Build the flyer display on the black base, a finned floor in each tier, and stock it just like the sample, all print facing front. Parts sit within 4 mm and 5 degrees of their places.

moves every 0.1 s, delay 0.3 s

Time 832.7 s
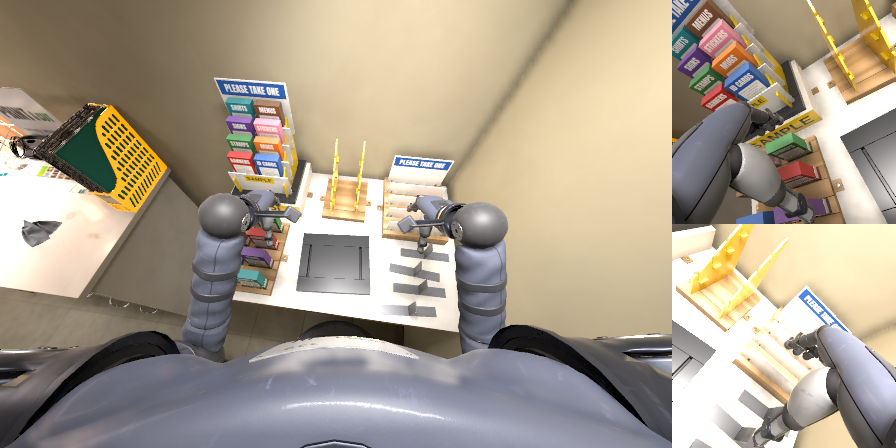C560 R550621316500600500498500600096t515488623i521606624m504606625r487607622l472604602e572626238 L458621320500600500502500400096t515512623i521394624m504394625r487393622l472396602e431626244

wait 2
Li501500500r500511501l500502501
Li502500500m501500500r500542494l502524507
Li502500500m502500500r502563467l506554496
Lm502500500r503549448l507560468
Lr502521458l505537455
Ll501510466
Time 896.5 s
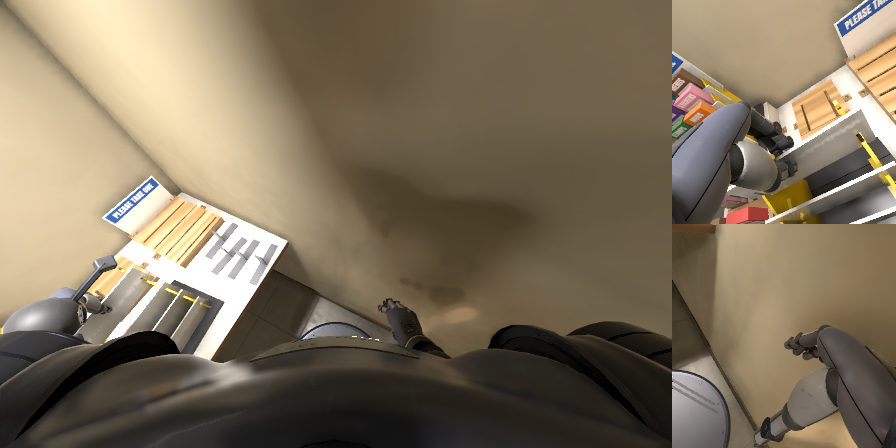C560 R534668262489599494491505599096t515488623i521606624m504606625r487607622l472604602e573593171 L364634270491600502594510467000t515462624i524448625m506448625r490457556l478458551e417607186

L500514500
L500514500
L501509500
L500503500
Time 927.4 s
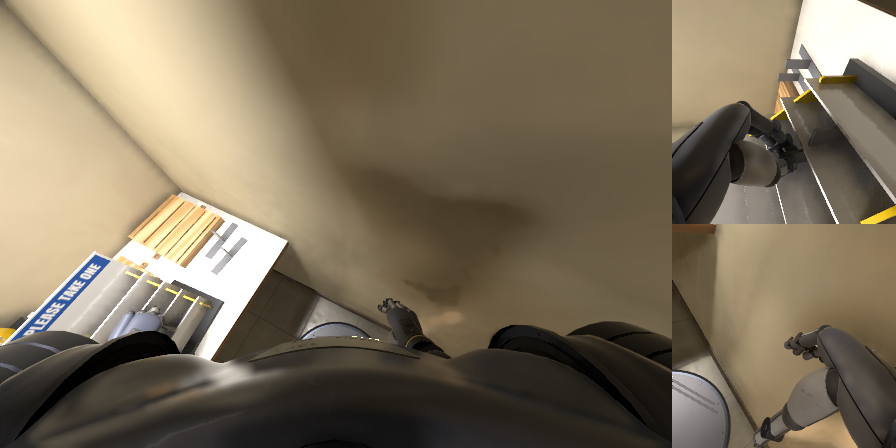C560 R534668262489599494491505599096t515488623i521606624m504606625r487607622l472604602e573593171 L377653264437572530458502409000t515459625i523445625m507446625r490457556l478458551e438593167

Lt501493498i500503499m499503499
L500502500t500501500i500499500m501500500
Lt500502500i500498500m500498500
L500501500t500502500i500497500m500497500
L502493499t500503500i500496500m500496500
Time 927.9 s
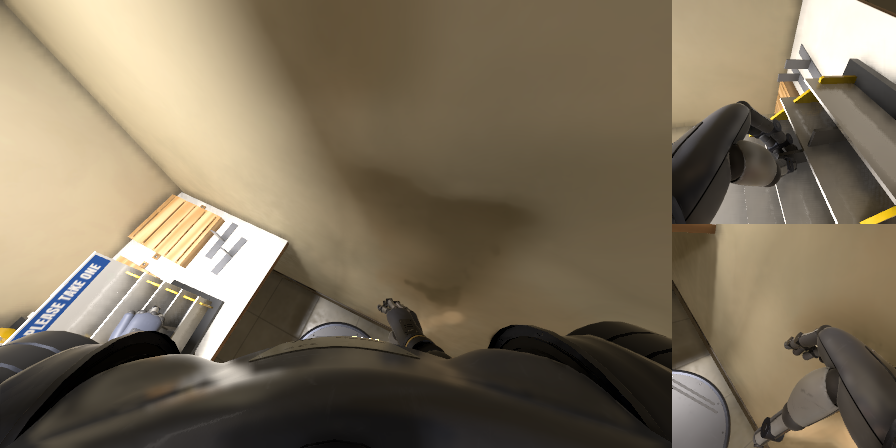C560 R534668262489599494491505599096t515488623i521606624m504606625r487607622l472604602e573593171 L377654264437572530458502409000t515460625i524445625m506446626r490457556l478458551e438593167

L506483497t500506500i500495500m500495500r500501502l500501502
L511479503i500498500r500501504l500501503
L514481515500501500500i500499500r500503505l501502505
L516490530500502500500t500501499r500501506l501501503e502518513
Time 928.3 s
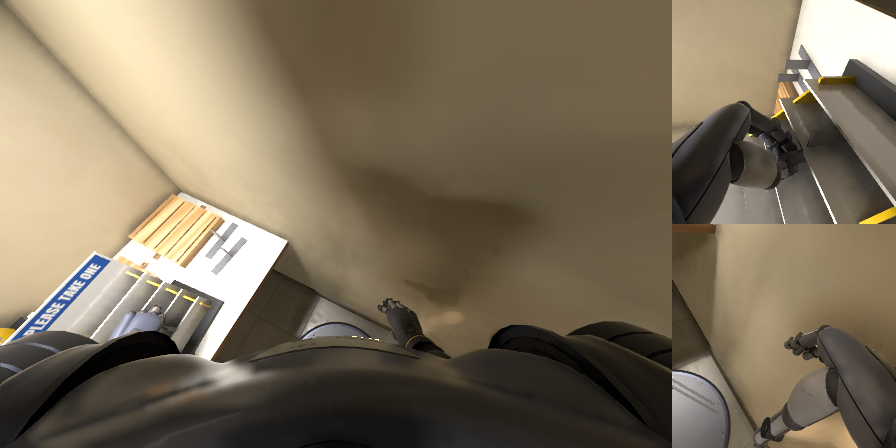C560 R534668262489599494491505599096t515488623i521606624m504606625r487607622l472604602e573593171 L378653264437572530458502409006t515463625i524442625m507442626r490457556l478458551e439592167

L517501543501503500500l501502503
L518507550501504500500r500499503l501501503
L520509551501504500500r500500502e495534534
L520513550501504500500r500500502l500500502e483526530
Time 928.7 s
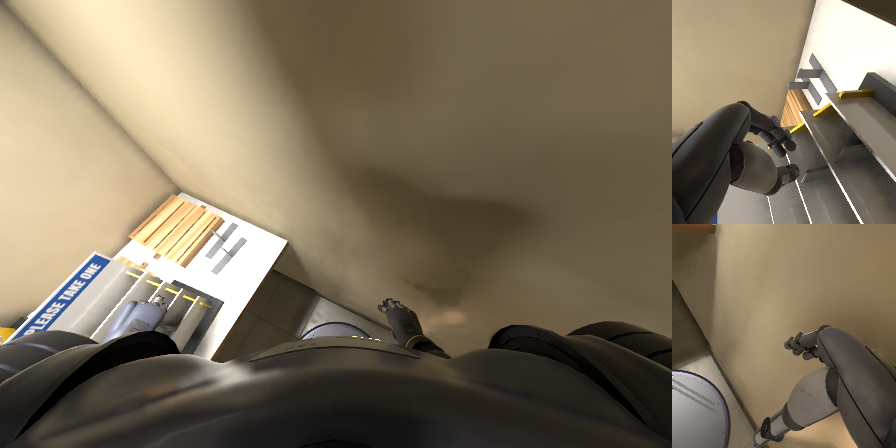C560 R534668262489599494491505599096t515488623i521606624m504606625r487607622l472604602e572593172 L383646270438572531457502410014t515468625i524439625m507439626r490460562l478460556e442595169

L519520547501504500500e477521528
L518524545501503500500e476518529
L517526544501503500500t500501500i500499500m500499499e477517531
L517526543501504500500t500502500i500498500e477515532
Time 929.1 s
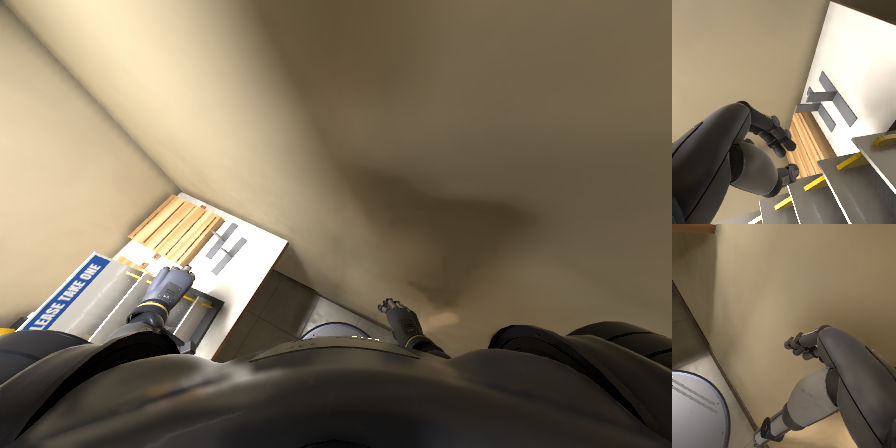C560 R534668262489599494491505599096t515488623i521606624m504606625r487607622l472604602e572593171 L392650292440571535452503412014t515468624i524439625m507439626r490460565l479461559e439609183

L517526542501504500500m500499500e478513533
L514522534e481510529
L510517524500502500500e486506522
L505510513e491503513
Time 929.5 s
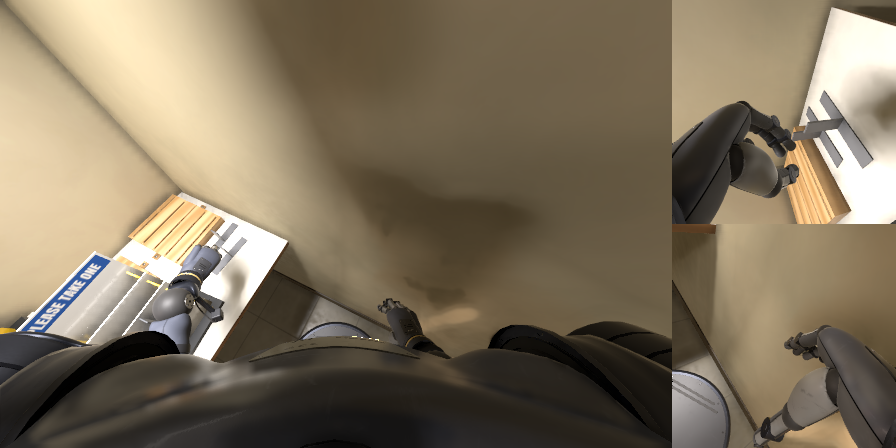C560 R534668262489599494491505599096t515488623i521606624m504606625r487607622l472604602e573593171 L399661312441571539448504415016t515468624i524438625m507438625r490459566l479461559e430617197

L502504505e496501505
Le498500500
hold
hold
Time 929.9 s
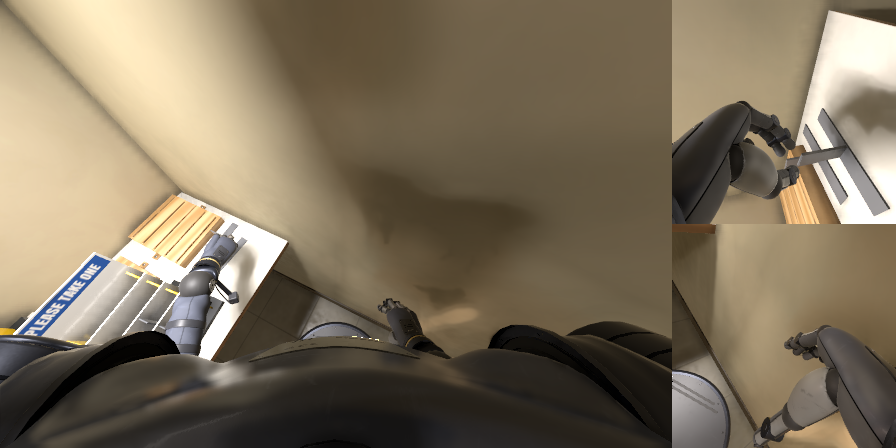C560 R534668262489599494491505599096t515488623i521606624m504606625r487607622l472604602e573593171 L404669323442570541445503416018t514469624i524437625m507437625r490459566l479461559e424620206

L498504501
L495512503
L493517505
L493517505
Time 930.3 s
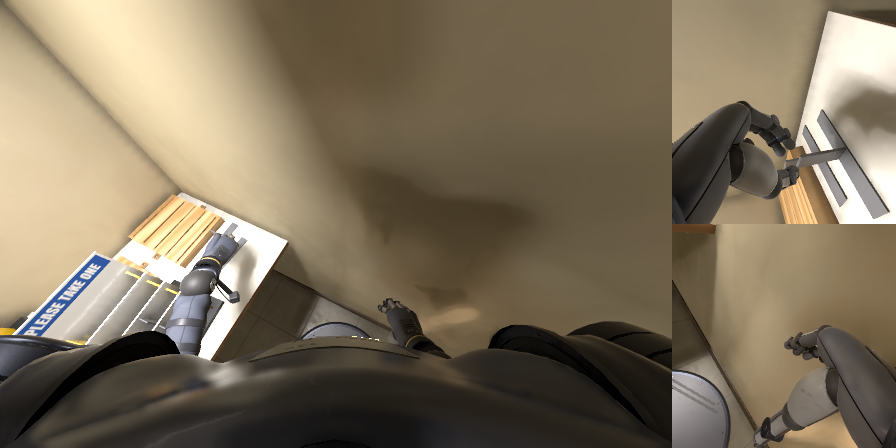C560 R534668262489599494491505599096t515488623i521606624m504606625r487607622l472604602e573593171 L404669323442571541445504416018t514470624i524437625m507437625r490459566l479461559e424620207

L495512503
hold
L500501500
hold
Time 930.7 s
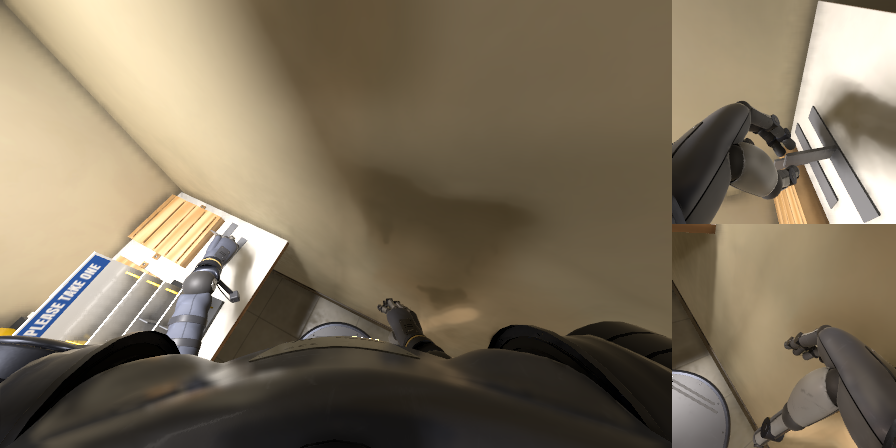C560 R534668262489599494491505599096t515488623i521606624m504606625r487607622l472604602e573593171 L401675325442571541445504416018t514470624i524437625m507437625r490459566l479461559e422621210

Lm500501500
Lt501496500i500504500m500505500
L500501500
Lt500496500i500505500m500505500
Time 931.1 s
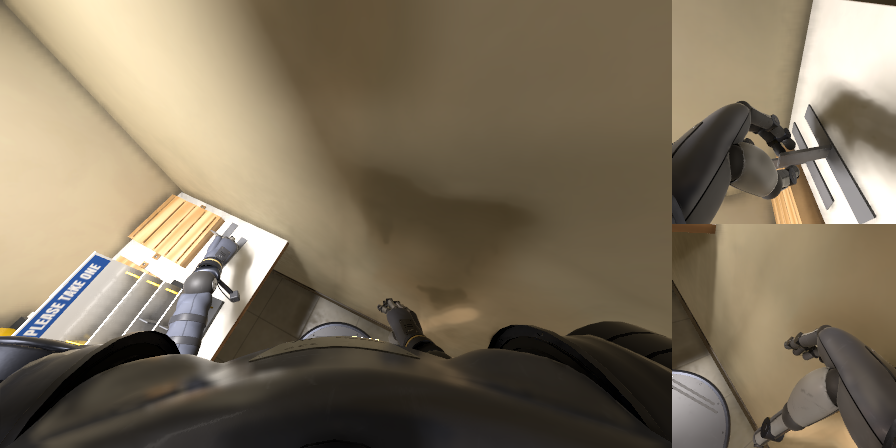C560 R534668262489599494491505599096t515488623i521606624m504606625r487607622l472604602e573593171 L401676325442571541445504416018t514470624i524437625m507437625r490459566l479461559e421621210

L501500500t500497500i500505500m500505500
L501499500t500497500i500505500m500505500
Lt500497500i500505500m500506500
Lt500496500i500505500
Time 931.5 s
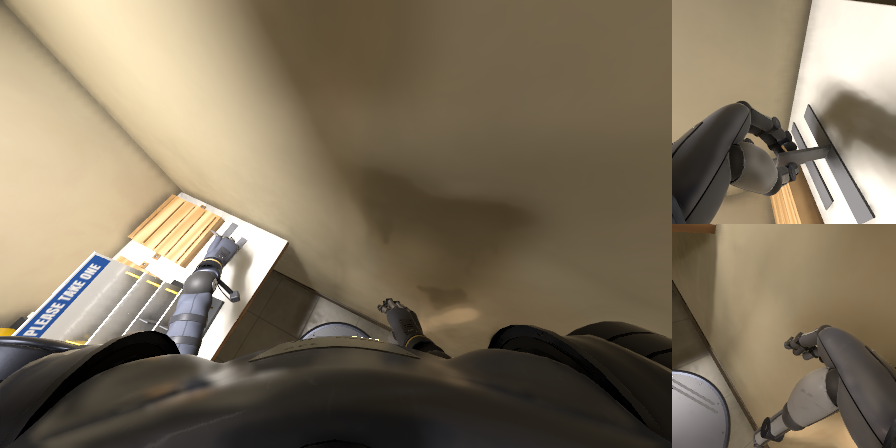C560 R534668262489599494491505599096t515488623i521606624m504606625r487607622l472604602e573593171 L401677325442571541445504417008t515465624i524442625m507443625r490459566l479461559e421621210

Lt500498500i499501500m499502499
L499494498t501492497i499502498m499503497r500500498l500500499
L498484497t501487495i498504497m499506496r500500497l501500497
L495471494t501487495i499506498
